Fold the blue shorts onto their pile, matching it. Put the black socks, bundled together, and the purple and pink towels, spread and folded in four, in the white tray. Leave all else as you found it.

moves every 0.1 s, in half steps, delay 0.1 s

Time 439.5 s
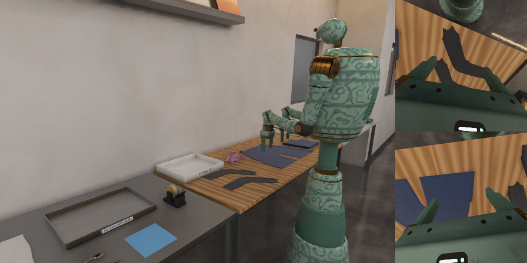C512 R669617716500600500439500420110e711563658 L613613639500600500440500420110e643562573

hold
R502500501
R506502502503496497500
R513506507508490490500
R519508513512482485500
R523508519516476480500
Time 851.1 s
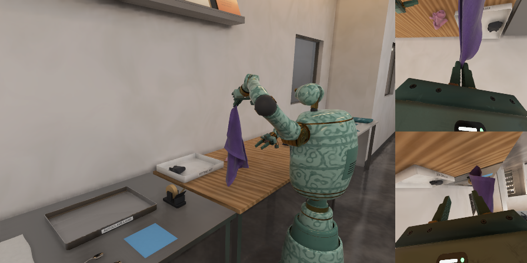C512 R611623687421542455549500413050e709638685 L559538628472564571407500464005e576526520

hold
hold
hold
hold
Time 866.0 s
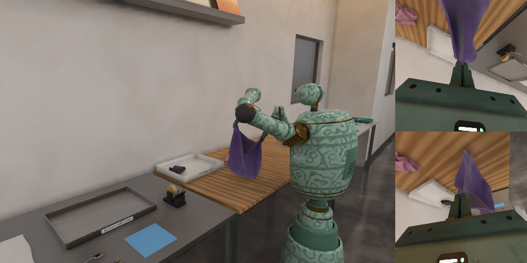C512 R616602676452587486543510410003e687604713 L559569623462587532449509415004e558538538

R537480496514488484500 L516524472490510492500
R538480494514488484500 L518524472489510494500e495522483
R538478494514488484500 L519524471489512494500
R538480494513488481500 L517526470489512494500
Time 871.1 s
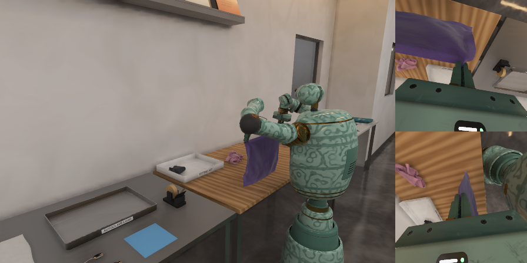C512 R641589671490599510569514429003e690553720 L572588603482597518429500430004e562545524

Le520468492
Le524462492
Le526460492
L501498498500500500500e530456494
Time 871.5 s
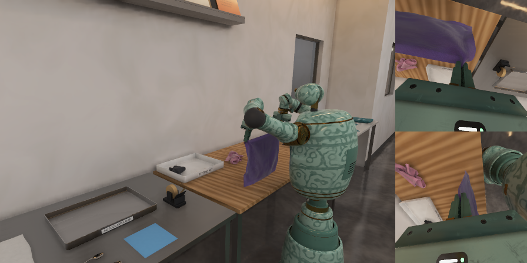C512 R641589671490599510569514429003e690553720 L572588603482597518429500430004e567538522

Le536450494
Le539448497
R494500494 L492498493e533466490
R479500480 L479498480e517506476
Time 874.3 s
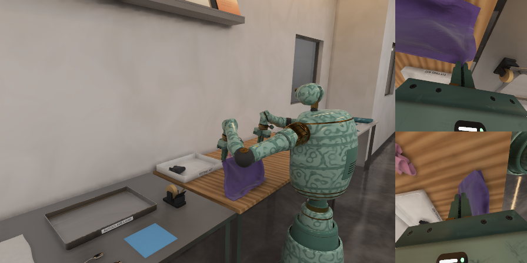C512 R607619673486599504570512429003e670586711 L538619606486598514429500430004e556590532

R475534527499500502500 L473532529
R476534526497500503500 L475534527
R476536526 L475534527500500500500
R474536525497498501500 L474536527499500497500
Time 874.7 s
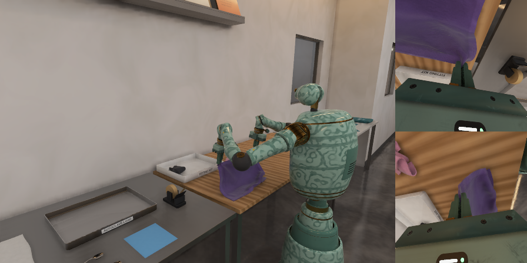C512 R602627679485599502569512429003e671595709 L532627613487598513429500430004e556597540

R474536525 L474536527
R474536525499500502500 L476536526498502499500
R476534526497500503500e497534478 L476534526
R476534526e495532477 L474534527
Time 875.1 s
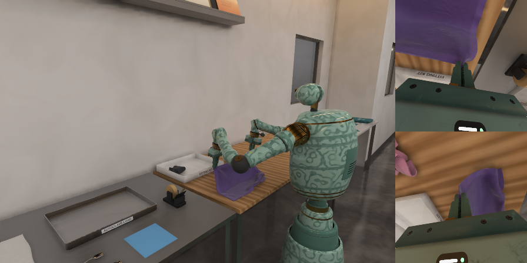C512 R596636685485599500570510429003e670602705 L526635619489599511428500430004e556603548

R474536525497500501500 L474536527498500499500
R474536525497500501500 L474536527
R474534525497500501500 L473534529
R476534526497500501500 L474534527500500500500
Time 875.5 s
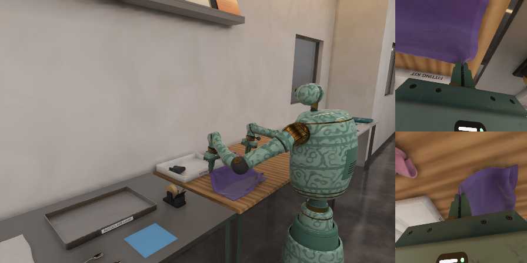C512 R590644691485599497570509429003e668606700 L520644625490599510428500430004e557608557

R476534526497498501500 L474534527498500499500
R474534525497498501500 L474534527498500499500
R472536524497500501500 L474534527e511516548
R474534525497500501500 L474534525498500499500e512516551
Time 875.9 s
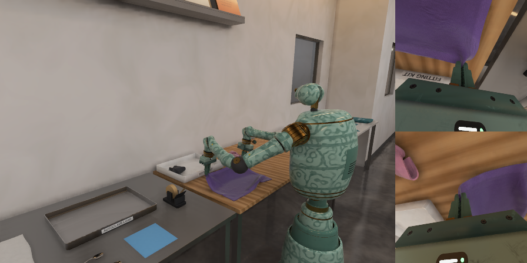C512 R584653697485599495570507429003e664607696 L514652631492599509429500430004e559611567

R474534525496500501500 L476536526e508506549
R475534523 L475536527
R475536523498500499500 L474536525500500500500
R475536523496500499500 L474538525498500499500
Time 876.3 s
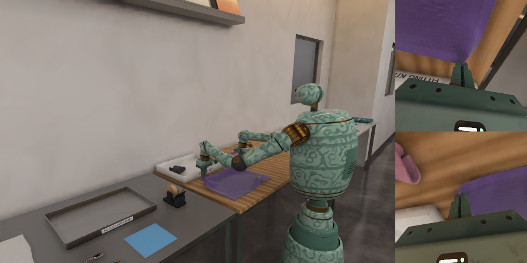C512 R579661702486599492570504429003e657604691 L509661636493600507429500430004e560611578

R476532521 L477534524
R481524517497500501500 L483524517500500500500
R490512509 L488512509
R497502503502500501500 L495504502499500502500
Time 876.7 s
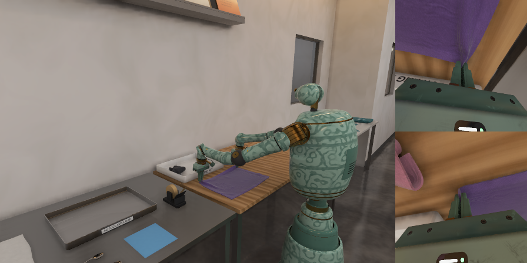C512 R575667706486598489570502429003e647595682 L505667640494600506429500430004e561607587

hold
hold
hold
hold
R500496500500500500530 L497496497500500500529
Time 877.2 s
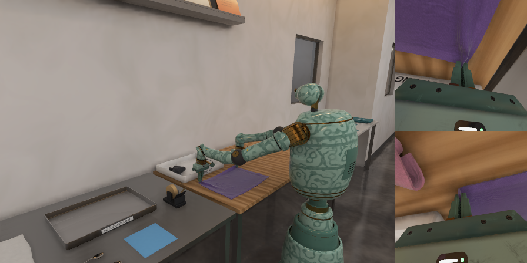C512 R575667706486599490570503429003e647594682 L505667640493600506429499430004e561607588

R500490500500500500532 L495494496500500500531
R500484500 L495490496
R502480501500500500505 L497484497
R504476499 L498480495
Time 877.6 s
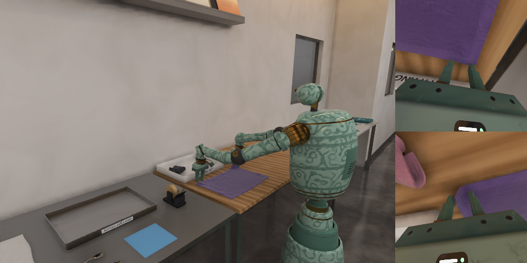C512 R575665706486599490570503429037e649596684 L504666640494600506429500430035e560606587

R504474499 L499476496500500500504
R504472501 L501472498
R504470499 L501470498
R506476500 L499474497
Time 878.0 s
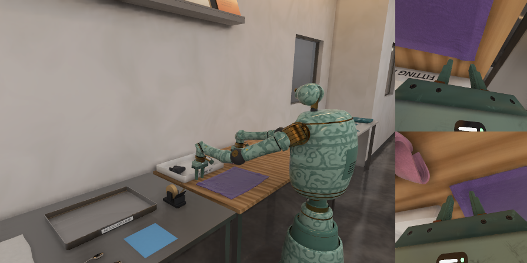C512 R576659706486599491570503429037e652597688 L503660639493600506429500430039e559606586

R504482499500500500503 L501482498
L502490501
R501496498
L500498500
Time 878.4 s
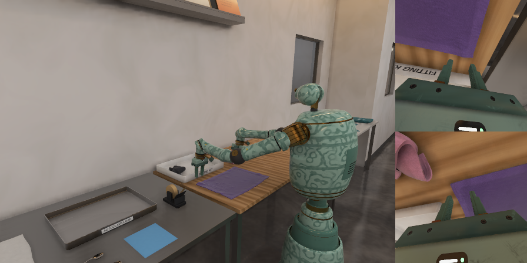C512 R576656706486599491570503429040e653598690 L503657639494600506429500430039e559605586

hold
hold
hold
R505496493498504499500 L506496502500508500500
R508492488498508499500 L509490503500518500500
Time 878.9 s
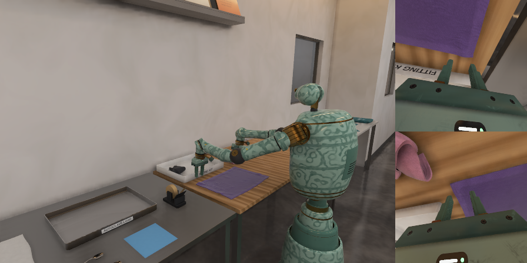C512 R576656706486599490569503428040e653598690 L503657639494600506427500432039e559605586

R510488482499514497500 L511486504498526499500
R512484477499518497500 L514482507497534501500
R511482474499518497500 L516482508497536501500
R514484473499518497500 L517482506497536501500
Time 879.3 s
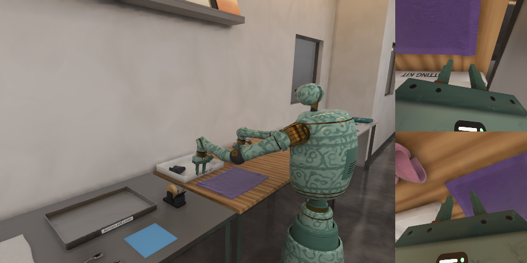C512 R579653701487599491560501420040e657602692 L506654641495600506413498451039e559605585

R512484472499518497500 L516482508497538501500
R512486472499518497500 L516484510498536499500
R512486472499518496500 L516484510498536499500
R510486472499518496500 L518482509497536501500
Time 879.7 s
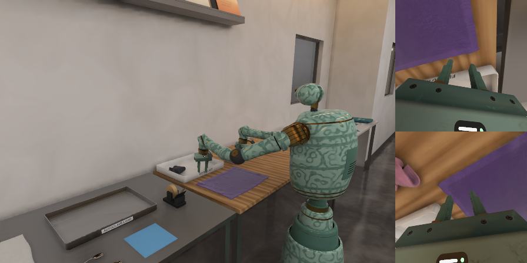C512 R581650695488599493548500412040e659605693 L510650643496600506403497478039e559605585

R508486471499518497500 L516484508497536501500
R510486472499518497500 L516486508498536499500
R510486472497518497500 L518486510498536499500
R508488471497518497500 L518486510497536501500
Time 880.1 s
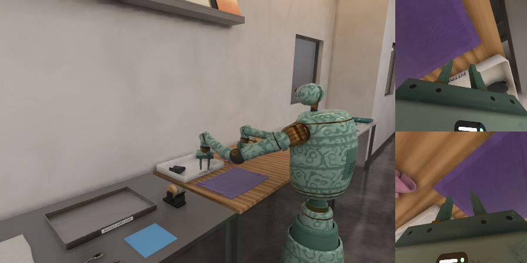C512 R583646689489599493535498406040e660606693 L513647645497600505400497506039e559605586

R508488471499518497500 L518486509497538501500
R508488471499518497500 L516486508497536501500
R507490468499518497500 L516488510497536501500
R506490470499518497500 L518490510498536499500
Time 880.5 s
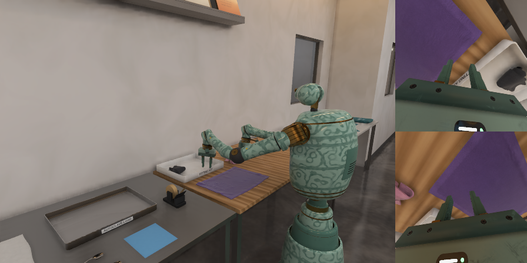C512 R584644682490599494521497402040e660606693 L517644647497600504406496534039e559604587

R506490470499518497500 L518490509498536499500
R507490468499518496500 L518490510497536501500
R507492468498518495500 L516490510497536501500
R504492470499518497500 L518490510498536499500
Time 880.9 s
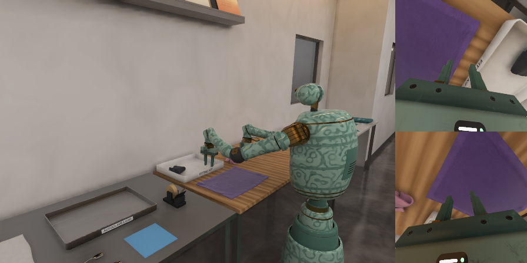C512 R586642675492600495507495400040e659605692 L521642649498600503419497559039e560604588

R504492470499518497500 L518492510500536500500
R506492470499518497500 L518494510499538502500
R507494468501518498500 L518494510497536501500
R505496468501518498500 L519494513498536499500
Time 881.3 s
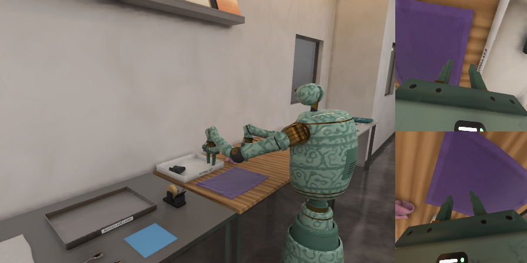C512 R587641669493600496493495400040e658604691 L524641652498600502439497579039e560604590

R503494467499518497500 L519494513500536500500
R501494466499518497500 L518496510500536500500
R501494466501518498500 L518496510498536499500
R501494466501518498500 L519494513498538499500
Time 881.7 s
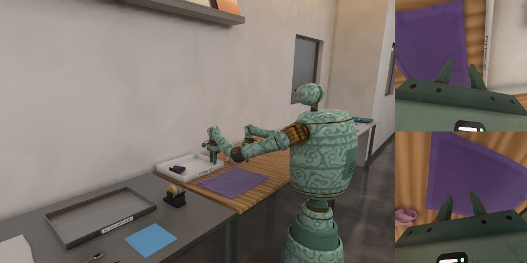C512 R587640661494600497478496402040e655602690 L528640655499600502464498593039e561604592

R501496466501518498500 L519494513500536500500
R499496466501518498500 L519494513500536500500
R500494464501518498500 L519496511500536500500
R500494464498518499500 L519496513500536500500
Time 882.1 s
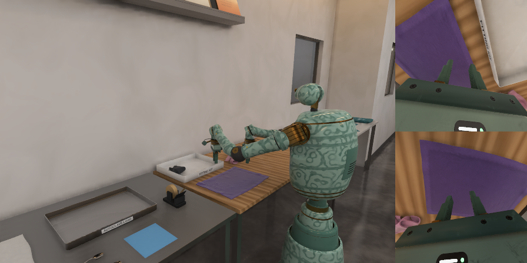C512 R587639654495600499465497406040e652600687 L532639658499600502492498600039e562604594

R498496463498518499500 L519496513498536499500
R498496463501518498500 L519494513498538499500
R496496463501518498500 L521496514500538500500
R496496463501518498500 L519496513500536500500
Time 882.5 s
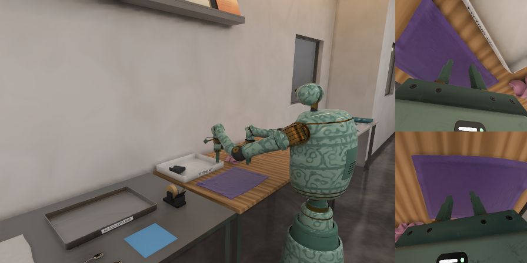C512 R586638646496600499452497412040e649597683 L536638661500600501521499598039e563604596

R496496463501518498500e483494475 L519496513499536502500
R496496463501518498500e486496474 L519496513499536502500e502494507
R496498463499518497500 L521498514498536499500
R494498462501518498500 L521496514498536499500
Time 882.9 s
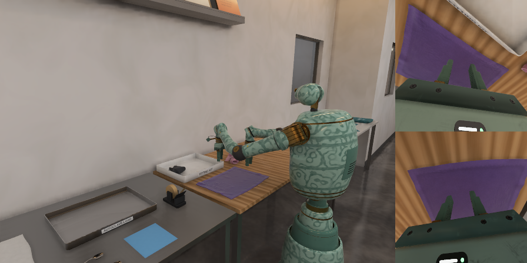C512 R585638637498600500440499420040e645595677 L540638664500600500547500588039e564603599

R494498462501518498500 L520498516500536500500
R494498462500518500500 L518498515500534500500
R496498469500514500500 L516498510500528500500
R498498480500508500500 L511498506500520500500
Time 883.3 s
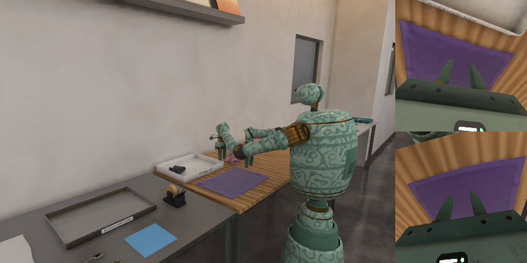C512 R584638630499600501430500429040e642593671 L544638667500600500568500573039e566604601

R500498489500504500500 L505500504e497496501
hold
hold
L501498498500500500500
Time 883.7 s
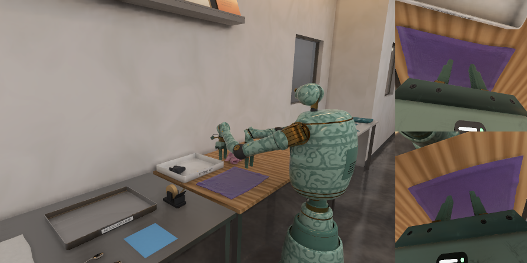C512 R583638628500600501428500430040e641593671 L545638668500600500571500570039e566603601

R500502500 L503500499
R500514500 L501512498
R500528500500498500500 L499528497500498500500
R500544500 L497546497
R498556499498498499500 L497558497500498500500
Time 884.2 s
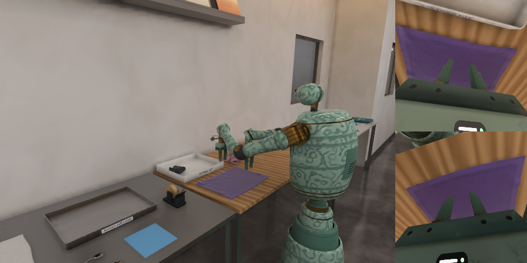C512 R583642629500600500429500430040e642597669 L545642667500600499571500571039e567606601

R498562499498496499500 L498562495500498500500
R500564500 L498562495502496501500
R500562500499496502500 L497562497
R497558501 L497560497500498500500
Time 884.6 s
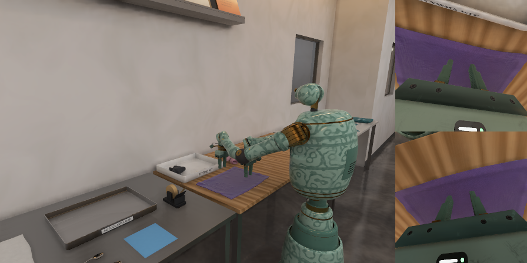C512 R583657629500600500431500428040e645604666 L544656666500600500569500572039e570612599

R497546501500498500500 L499548497500498500500
R500532500 L499532497
R501516498 L499514497
L501502498
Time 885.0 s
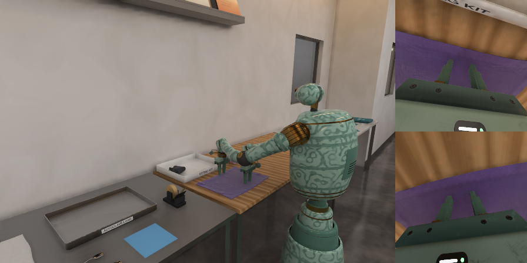C512 R582666629500600499432500427040e645607664 L543666666500600500568500573039e571613599

hold
hold
hold
R500500500 L500502500
R500504500 L500504500
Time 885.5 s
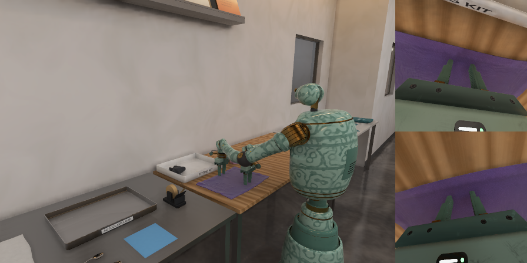C512 R582666629500600499432500427040e645607664 L543666666500600500568500573039e571614599

L502506501
R502504501 L503506499
R502506501 L501504498
L500504500
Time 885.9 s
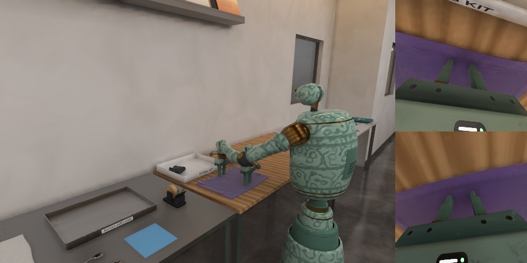C512 R582668629500600500432500427040e646608664 L543668666500600500568500573039e572614599

R501504498 L500506500
R501504498 L502504501
R501504498 L503504499
R500504500500500500496 L501506498500500500497
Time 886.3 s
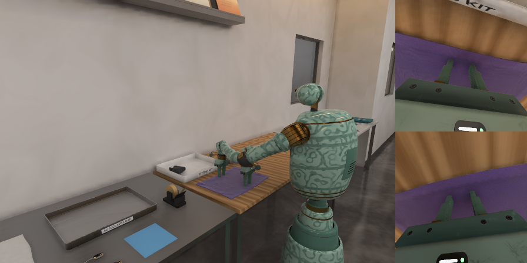C512 R582669629500600500432500427040e646608663 L543669666500600500568500573039e572614599

R502506501 L500506500
L500506500
R500504500
R500506500500500500497 L501506498500500500497
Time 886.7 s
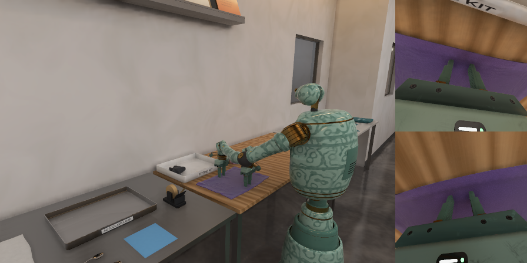C512 R583670629500600500432500427036e646608663 L543669666500600500568500573036e572614600

hold
R500504500
hold
R500504500500500500497 L501506498500500500497
hold
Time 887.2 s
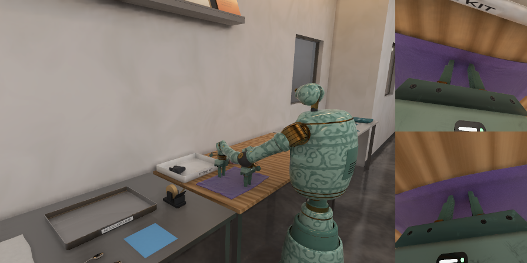C512 R582670629500600500432500427031e646608663 L543669666500600500568500573030e572614599

R500504500500500500496 L501504498500500500497
L501506498
R500504500500500500497 L501506498498500499497
hold
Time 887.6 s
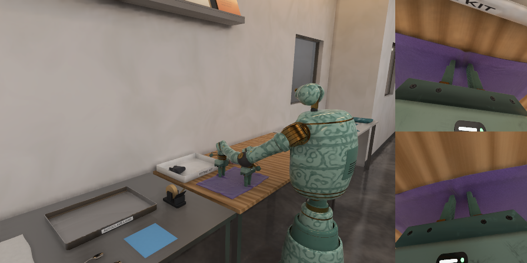C512 R582670629500600500432500427025e646608663 L543669666500600500568500573025e572614599

R502504501500500500496 L501506498500500500496
hold
R500506500500500500497 L499506497498500499497
hold
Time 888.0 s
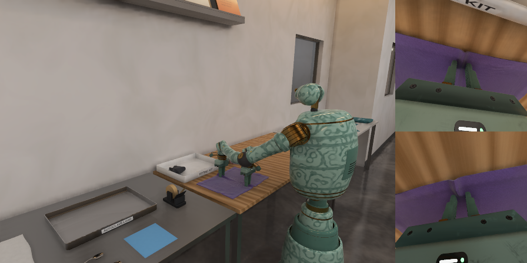C512 R582670629500600500432500427019e646608663 L543669666500600500568500573018e572614599

R499504502500500500496 L501506498500500500497
hold
R502504501500500500492 L501506498500500500492
R502504501500500500492 L501506498498500499492
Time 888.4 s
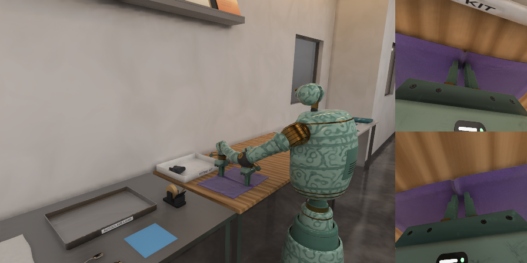C512 R582670629499600500432499427007e646608663 L543669666500600501568500573006e572614599

hold
hold
R500506500
hold
hold
R502504501
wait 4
R500506500
hold
hold
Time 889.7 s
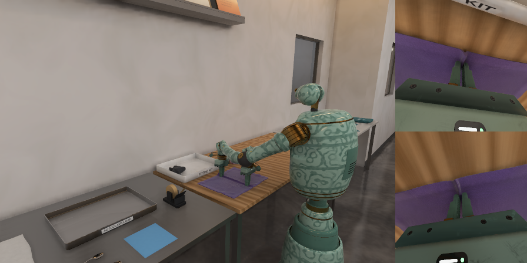C512 R582670629499600500432499427007e646608663 L543669666500600500568500573006e572614600

R502504501
hold
hold
hold
R500506500
hold
hold
hold
R502504501
hold
hold
hold
hold
R500506500
hold
hold
hold
R502504501
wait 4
R500506500
hold
hold
R502504501
hold
hold
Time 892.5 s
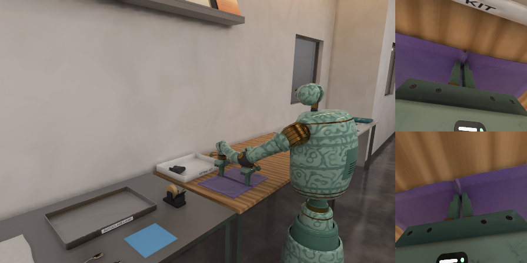C512 R582670629499600500432499427007e646608663 L543669666500600500568500573006e572614600

hold
R500506500
hold
hold
hold
R502504501
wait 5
R502494501 L499496497
R502480501 L499482497
R501462498501500498495 L500462500
